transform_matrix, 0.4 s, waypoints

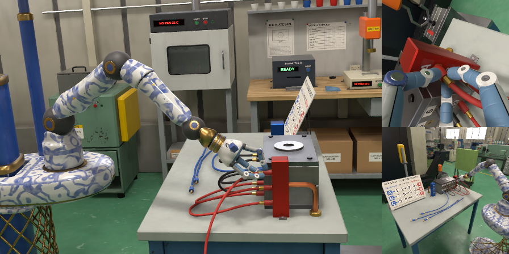R 751 -271 982, 81 -21 -55, -54 11 -84, 12, tips 0 -15 142, 12 5 144, -10 9 143. Base. Camera 604 -1731 1525, -4 97 -26, 100 3 -6
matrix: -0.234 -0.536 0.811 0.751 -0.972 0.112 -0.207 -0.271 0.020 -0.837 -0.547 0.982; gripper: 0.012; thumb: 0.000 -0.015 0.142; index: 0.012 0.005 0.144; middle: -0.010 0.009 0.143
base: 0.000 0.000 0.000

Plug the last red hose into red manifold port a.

matrix: -0.243 -0.539 0.806 0.734 -0.970 0.130 -0.205 -0.269 0.006 -0.832 -0.555 1.006; gripper: 0.016; thumb: 0.000 -0.021 0.142; index: 0.016 0.009 0.144; middle: -0.016 0.011 0.143
